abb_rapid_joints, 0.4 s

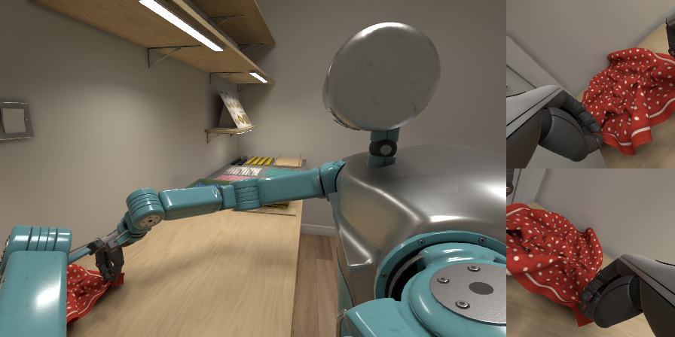R joints 88 11 -73 71 34 -82 70, 693 -59 819, 4 2 -100, 97 -23 3, 0, tips 16 44 122, 21 57 124, 4 56 124. L joints 85 21 -62 73 44 -69 44, 715 113 837, 3 -11 -99, -100 6 -4, 2, tips 16 -41 122, 21 -56 124, 4 -59 124. Torso joints 169. Base. Camera 245 406 1220, 20 -96 -22, -98 -21 1
T_ROB_R: MoveAbsJ [88.0,10.5,-72.5,70.5,33.7,-81.9,70.4], vmax, fine, tool0;
T_ROB_R: g_MoveTo 0.0;
T_ROB_R: Set_thumb [15.9,43.6,122.0];
T_ROB_R: Set_index [21.4,56.6,124.0];
T_ROB_R: Set_middle [4.5,56.1,123.9];
T_ROB_L: MoveAbsJ [84.8,21.4,-62.1,72.7,43.7,-69.1,43.8], vmax, fine, tool0;
T_ROB_L: g_MoveTo 1.6;
T_ROB_L: Set_thumb [15.8,-41.0,122.2];
T_ROB_L: Set_index [20.9,-55.9,124.3];
T_ROB_L: Set_middle [4.4,-59.4,124.4];
Set_torso [169.4];
Set_base [0.0,0.0,0.0];

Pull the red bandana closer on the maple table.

T_ROB_R: MoveAbsJ [88.7,10.5,-72.0,70.8,34.1,-82.7,70.0], vmax, fine, tool0;
T_ROB_R: Set_thumb [16.0,49.0,120.0];
T_ROB_R: Set_index [21.0,51.6,122.1];
T_ROB_R: Set_middle [4.5,55.6,123.5];
T_ROB_L: Set_thumb [16.0,-41.3,122.1];
T_ROB_L: Set_index [21.3,-55.5,123.9];
T_ROB_L: Set_middle [4.4,-59.2,124.4];
